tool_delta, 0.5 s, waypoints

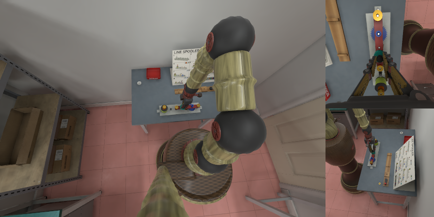R 166 931 387, -1 100 1, 9 1 -100, 20. Camera 1029, 0 93 36, 100 0 0

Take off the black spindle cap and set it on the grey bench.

R501500486500500500491
